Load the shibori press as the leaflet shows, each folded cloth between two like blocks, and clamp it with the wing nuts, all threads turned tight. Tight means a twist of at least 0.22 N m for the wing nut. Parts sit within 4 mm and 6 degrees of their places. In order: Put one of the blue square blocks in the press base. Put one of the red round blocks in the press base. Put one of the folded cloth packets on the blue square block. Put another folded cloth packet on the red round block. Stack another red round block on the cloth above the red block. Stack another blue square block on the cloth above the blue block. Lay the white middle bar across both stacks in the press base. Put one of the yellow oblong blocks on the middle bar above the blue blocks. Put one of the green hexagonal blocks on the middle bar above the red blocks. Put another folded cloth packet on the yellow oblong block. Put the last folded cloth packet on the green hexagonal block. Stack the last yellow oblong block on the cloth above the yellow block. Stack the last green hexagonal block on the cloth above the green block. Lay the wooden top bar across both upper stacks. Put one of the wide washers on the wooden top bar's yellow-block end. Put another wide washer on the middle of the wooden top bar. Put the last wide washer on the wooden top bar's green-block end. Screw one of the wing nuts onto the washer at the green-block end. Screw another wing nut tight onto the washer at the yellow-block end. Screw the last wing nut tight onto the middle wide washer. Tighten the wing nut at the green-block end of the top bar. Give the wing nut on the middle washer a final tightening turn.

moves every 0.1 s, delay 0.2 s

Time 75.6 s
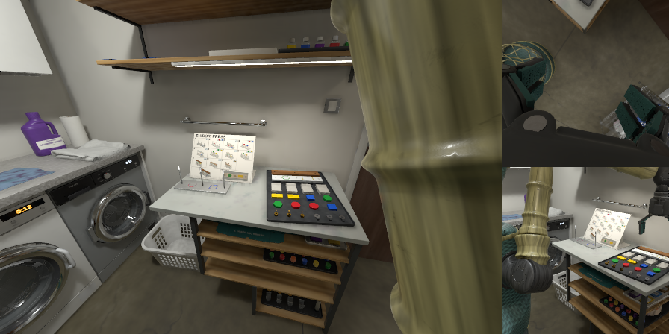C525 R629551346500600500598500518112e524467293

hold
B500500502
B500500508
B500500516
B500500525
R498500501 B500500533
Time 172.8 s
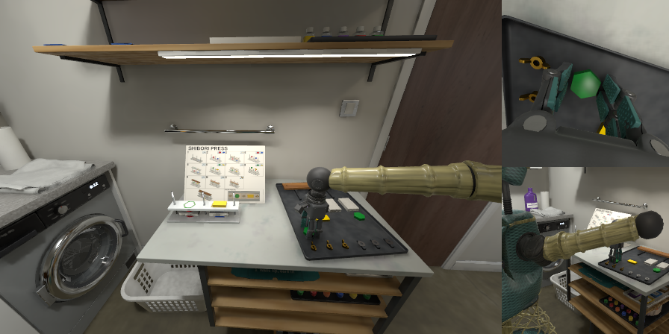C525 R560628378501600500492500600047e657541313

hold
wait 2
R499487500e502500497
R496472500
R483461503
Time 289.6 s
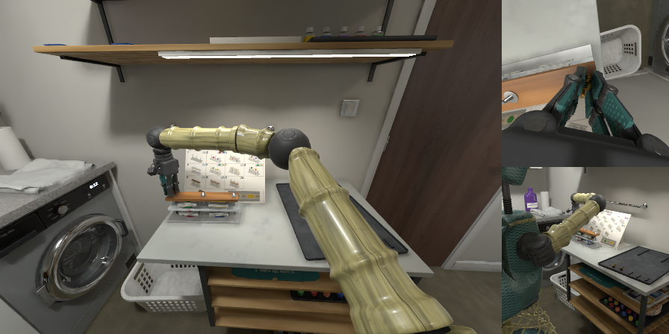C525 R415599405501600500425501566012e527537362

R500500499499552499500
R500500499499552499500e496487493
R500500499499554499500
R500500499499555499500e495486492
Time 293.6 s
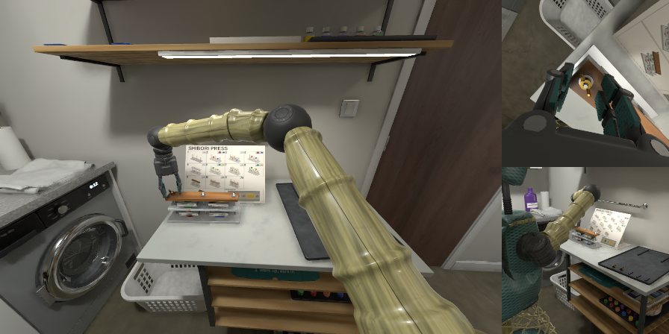C525 R415599404499600499579501561046e523524354

R500500501501447501500e505515509
R499500500501447501500
R500500499500447500500e504516508
R500500499500446500500
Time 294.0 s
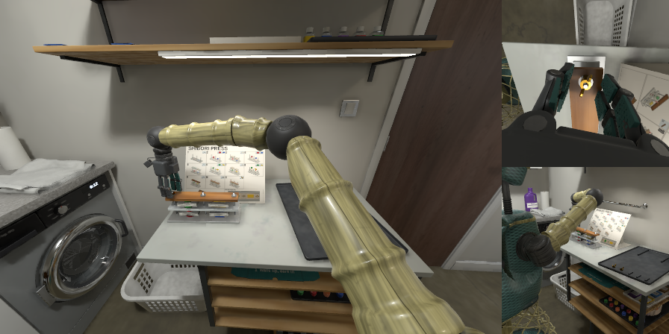C525 R415599404500600499511501599046e526530358

R500500501500447500500e503514506
R500499500501447500500
R500500500501446501500e504512506
R500500500500447501500
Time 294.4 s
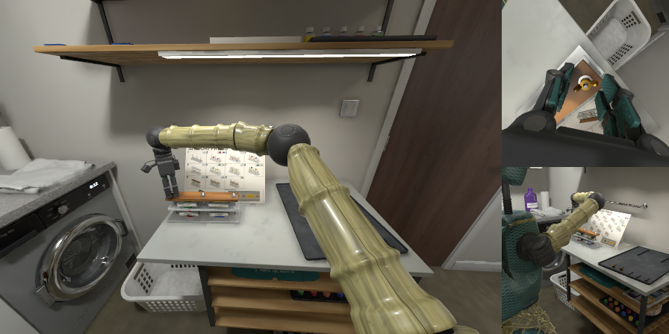C525 R415599404501600500436501577046e527536361

R500500500500447500500e502513505
R499499499501447500500
R500500499500447500500e503511504
R501500500500446500500
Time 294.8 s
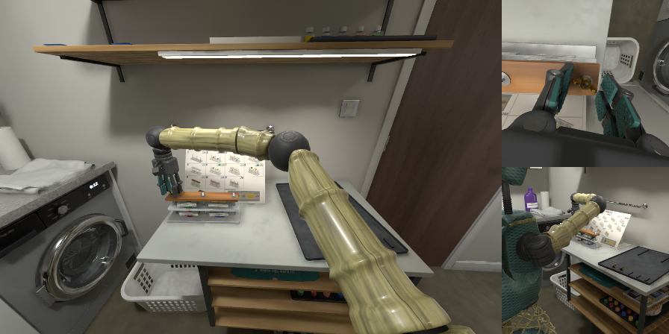C525 R415599404501600500400501508046e528541363

R500501500500447501500e503514505
R500500500501448501500e503519507
R500500500500450500462
R500499500500464500500e501507502
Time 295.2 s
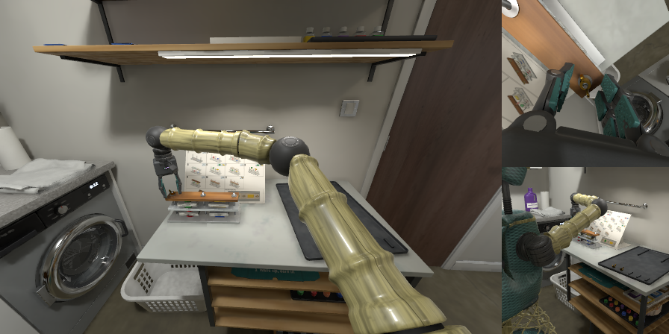C525 R415599404500600501425501434046e529547366

R499499499500481500500
R500500500500492500500
hold
hold
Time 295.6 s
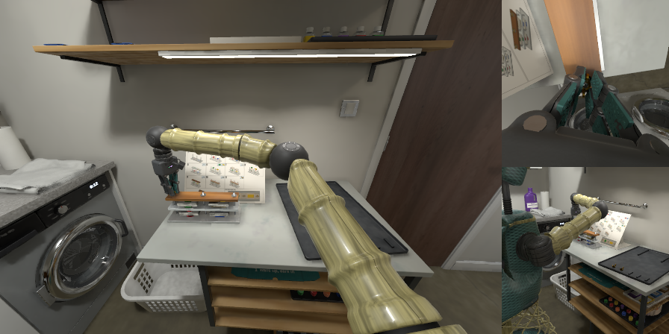C525 R415599404500600501453501412012e529549366

R500500499500522500495e500483495
R500500499500544500500
R500500499500553499500e495469488
R500500499500554499500
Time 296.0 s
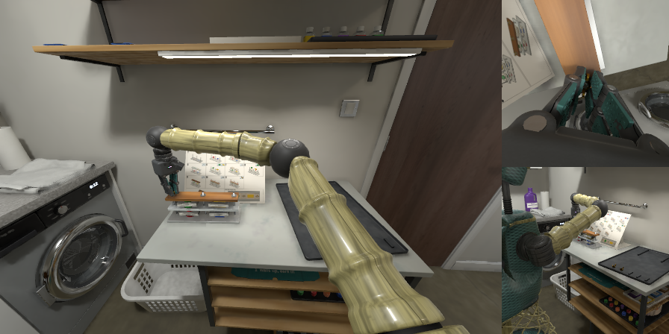C525 R415599405500600501428500430012e529544365

R500500499500554499500
R500500499499553499500e495485493
R500500499499552499500
R500500499499553499500e495488494
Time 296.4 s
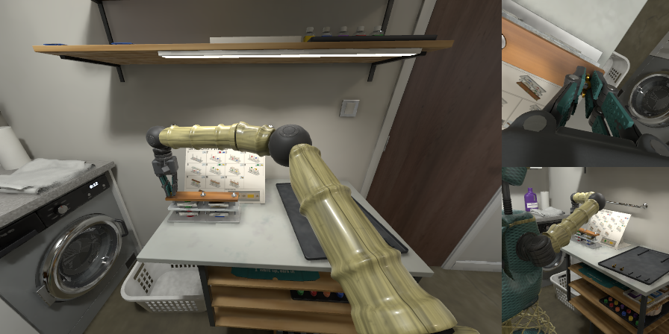C525 R415599405500600500400500502012e527534360

R500500499500554499500
R500500499499553499500e494488493
R500500499499554499500
R500501499499554499500e493487492
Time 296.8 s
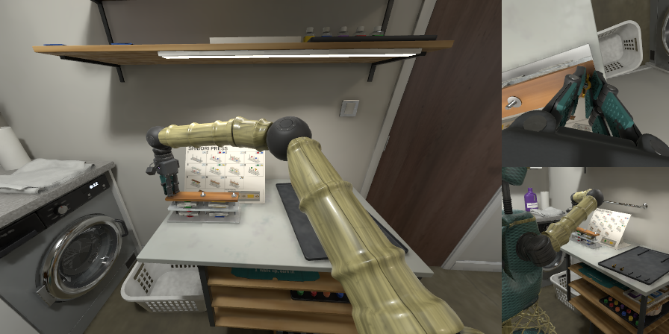C525 R415599405500600500431500573012e525529358

R500501499499555499500
R500501499499555499500e492486490
R500501499499555498500
R500501499499556498500e490485488
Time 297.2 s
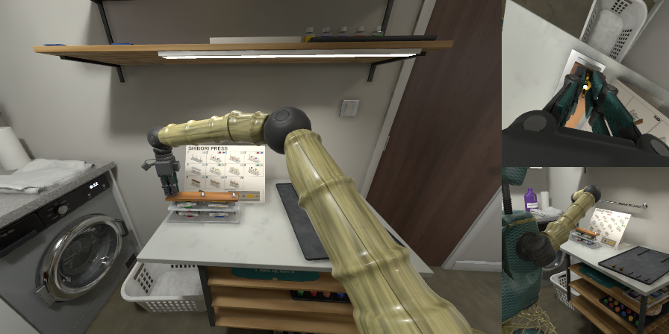C525 R415599405499600499506501600012e523522354

R499501499499555499500
R499501499500555499500e490485487
R499501499500556499500
R499501499499556499500
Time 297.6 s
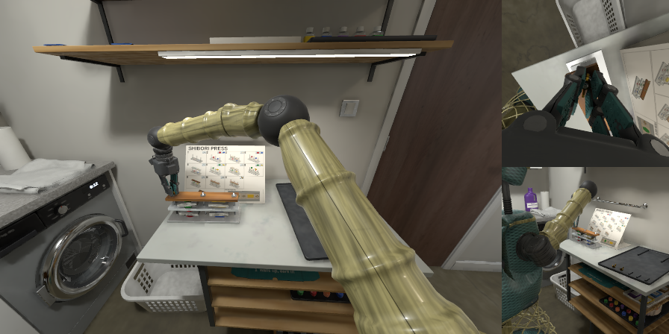C525 R415599405499600499578501563012e518515348

R499501499499552499500e489488487
R499501499500548499500e493492491
R500501499500546500500
R499501499500549500500
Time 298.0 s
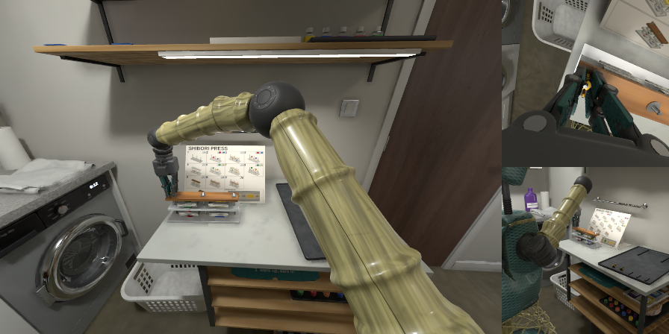C525 R415599405499600500599501489012e514510343

R499502499499553499500e482488482
R499502499499555499500
R499502499499555499500e480490481
R499502499500555499500
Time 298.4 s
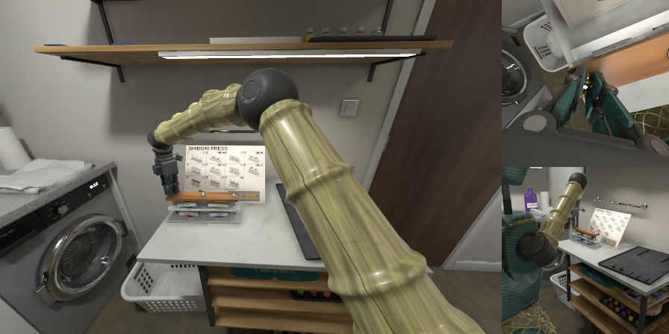C525 R415599405499600500564501423012e507504335

R499502499500554499500e477492479
R499502499500551499500e483496485
R499502499500548499500e489499491
R500502499499534500500
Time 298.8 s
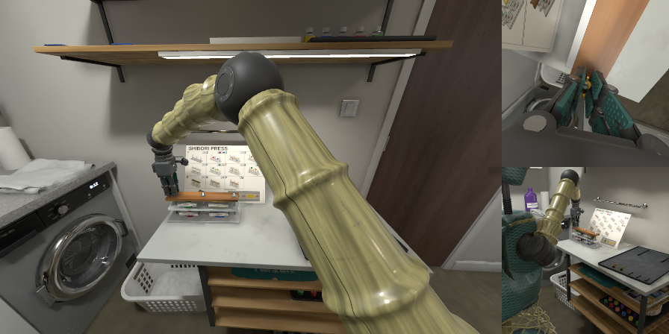C525 R416599405499600501489501401012e499501327

R500502499500516500500
hold
hold
R500500500500500500500
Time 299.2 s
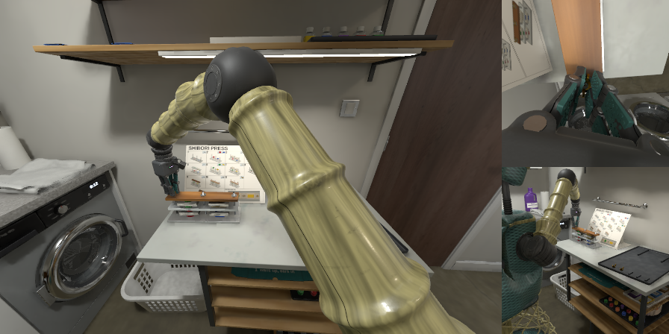C525 R416599405500600502458501409012e497500325

hold
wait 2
R500500500500499500518
hold
hold
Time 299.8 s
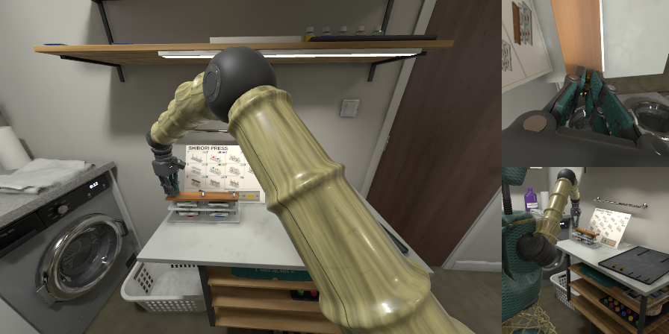C525 R416599405500600502458501409012e497500325

hold
hold
hold
R502488499
R506477498499499500500
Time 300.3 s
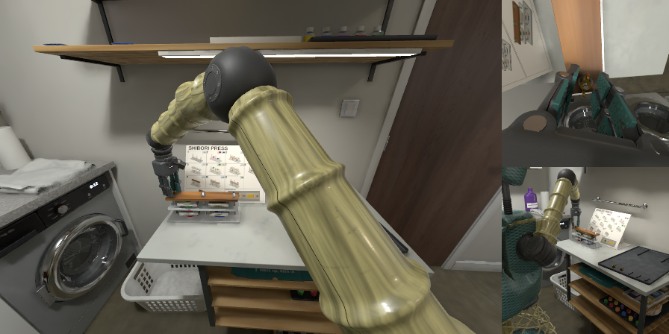C525 R416599405500600502458501409030e497500325

R521473494500498500500
R538478490500497499497
R552486487500494500500e543468489
R559494484499489500500e552470492
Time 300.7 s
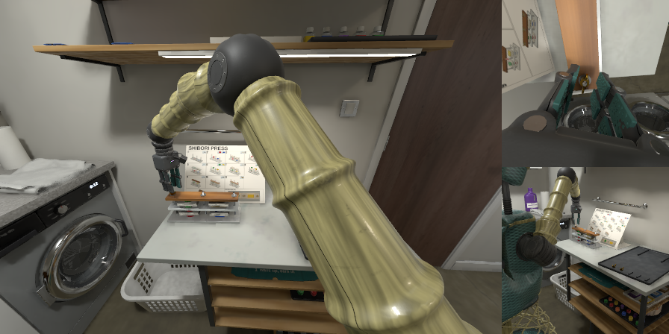C525 R422590403500600502460501408030e504492321

R563500484499484500500e555474494
R563502485500480499500e557478495
R562503484500476499500e561483498
R562505484500473499500e563488499
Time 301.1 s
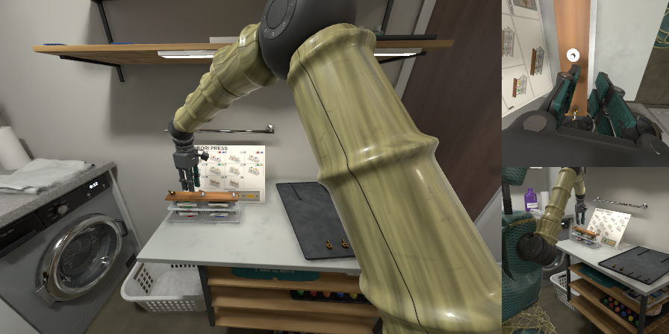C525 R447588397499600501478501402027e528480318

R563506484499470499500e565493499
R562506484499469499500e566497499
R562507485500470499500e567500498
R562508485500470499500e568504497
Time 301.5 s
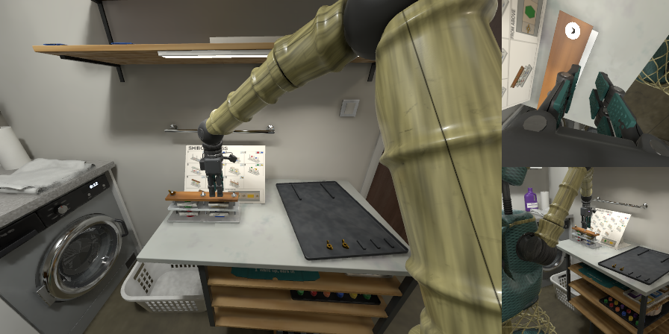C525 R474590390499600501519501402027e556476317

R562509485499469499500e568508496
R562510485499469499500e569512494
R562511485500469499500e569516491
R562511484500470499500e569519488
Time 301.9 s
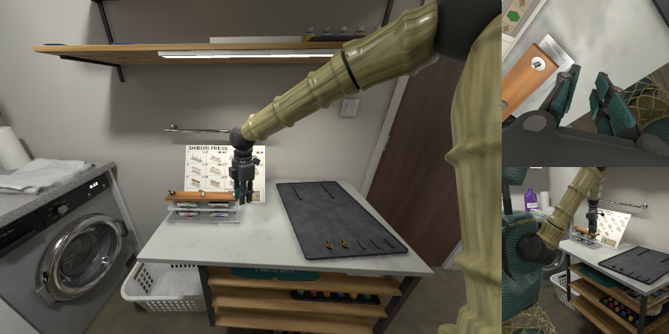C525 R501594383499600501561501421027e586479315

R562511485500470499500e569523485
R562511485500470499500e568527483
R563512485500470499500e567531479
R562511485500470499500e566534476
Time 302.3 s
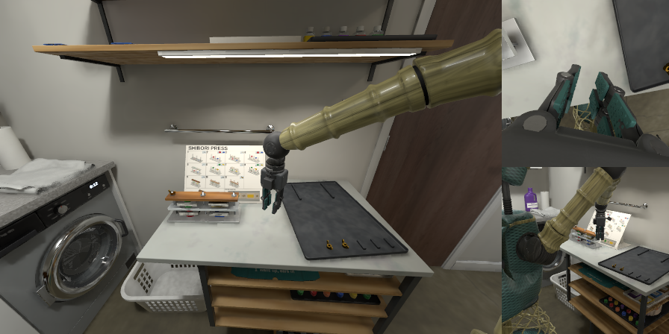C525 R528599376499600501590502455027e617489309

R561511485500471499500e563538472
R562512485500474499500e561542468
R563512485500478499500e558546464
R560511486500482498500e552547464
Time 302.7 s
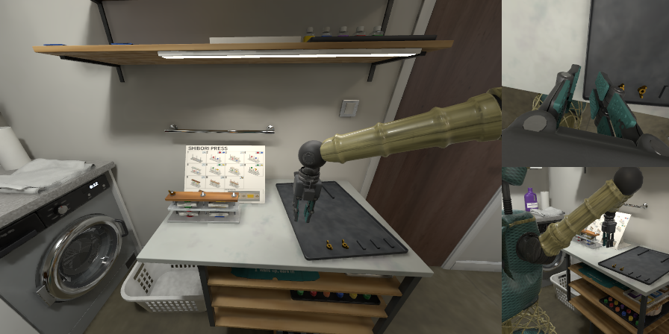C525 R554604370498600501600502498027e646506296

R546510489500489498500e538539472
R532509493499495498500e531544484
R524508495499497498500e532557491
R524509495500497499500e531570493
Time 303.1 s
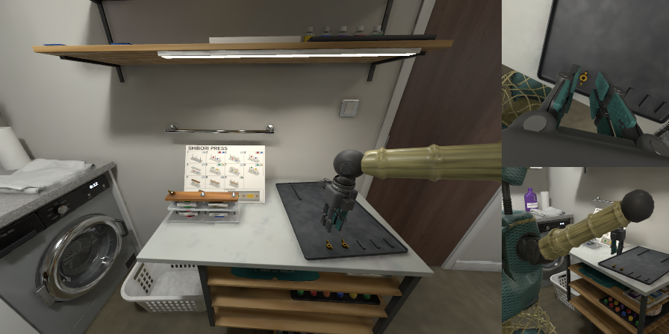C525 R576609364498600502598502520027e665527284

R524511495500498499500e526568493
R519515495499499499500e518559495
R512514497e510542498
R505507499e504517499
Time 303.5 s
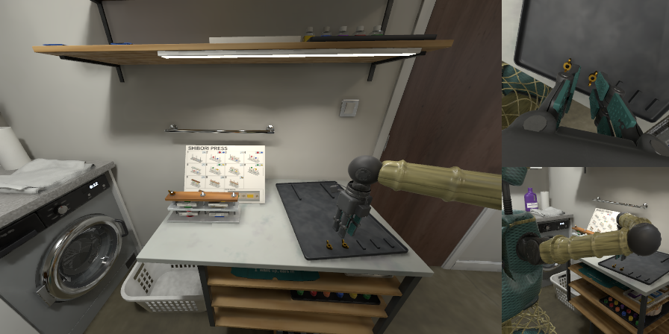C525 R585613362498600501597502524027e676556280

R501501500500500499500
hold
hold
hold
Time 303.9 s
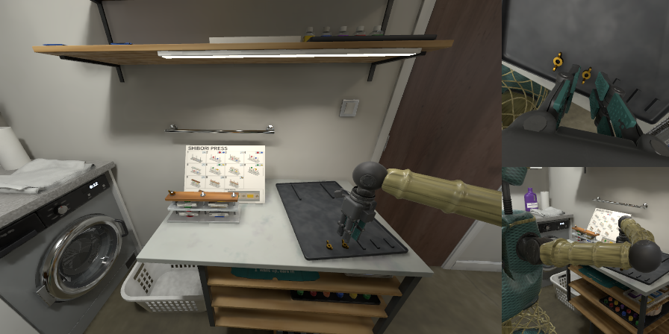C525 R588616361499600501597501525027e678561280

R500509500500506499500e501508502
R501519499500511498500e501516504
R501524500500509498500e502516503
R501521500500505499500e501515503
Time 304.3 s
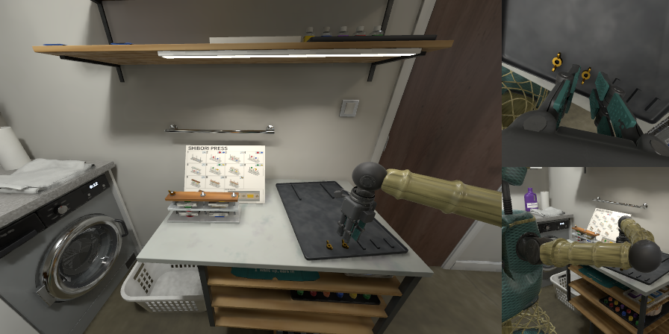C525 R588619362500600501598500519027e678564281

R499516499500503500500e501511501
R499512499e501509500
hold
R500501500
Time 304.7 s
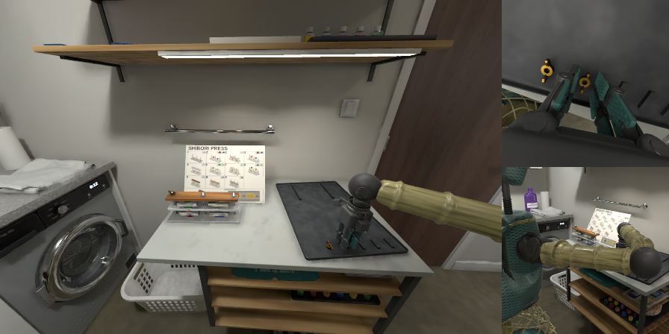C525 R589627361501600500599499512027e678569282

hold
hold
R499500500500500500480
hold
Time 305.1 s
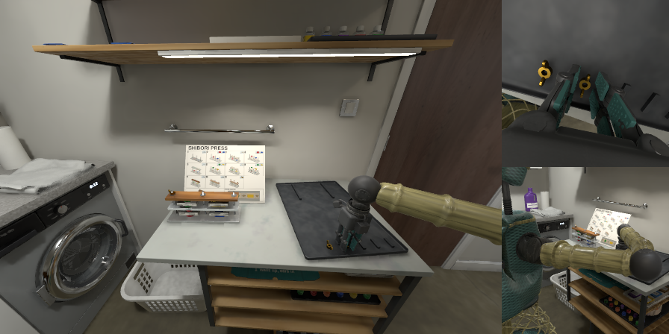C525 R589628361501600501599499512027e679569282

hold
hold
hold
hold
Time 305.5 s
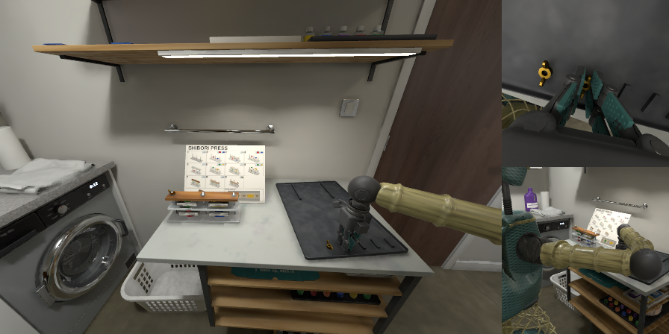C525 R589628361501600500599499512012e679569282

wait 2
R499486500e500501501
R496473501e498498505
R482465505500498500500e491474516
R466464511500495500500e481451529
R453469517500489499500e472438539
